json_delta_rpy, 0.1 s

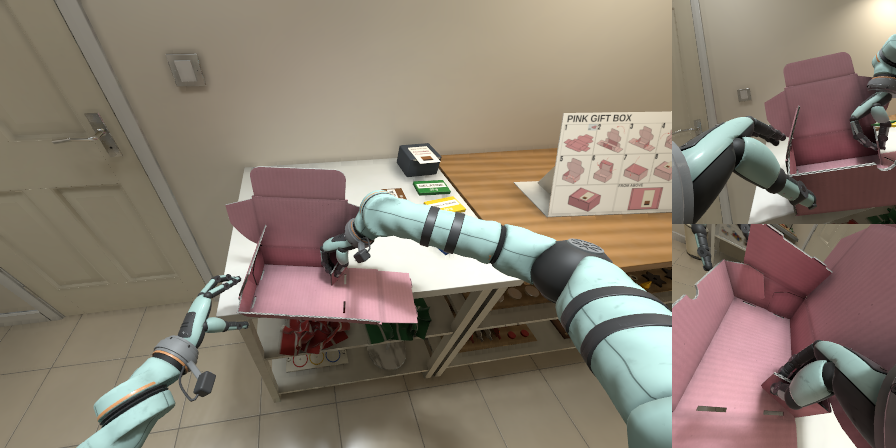R 504 -69 900, -23 1 -97, 62 77 -13, 0, tips 14 35 102, 17 44 103, 2 44 102. L 427 129 940, 52 -62 -59, -82 -17 -55, 76, tips 12 3 105, 18 -84 106, 3 -87 105. Base. Head -8 38. Camera 122 -11 1411, 73 -11 -68, -14 -99 1

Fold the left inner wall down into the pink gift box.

{"left": {"position": {"x": 1.8, "y": -0.6, "z": 0.2}, "rotation": {"roll": -0.2, "pitch": -1.3, "yaw": 0.4}, "grip": 0.89, "thumb": {"thumb_x": 0.1, "thumb_y": -1.2, "thumb_z": -0.3}, "index": {"index_x": 0.0, "index_y": 1.2, "index_z": -0.1}, "middle": {"middle_x": 0.0, "middle_y": 2.1, "middle_z": 0.0}}}
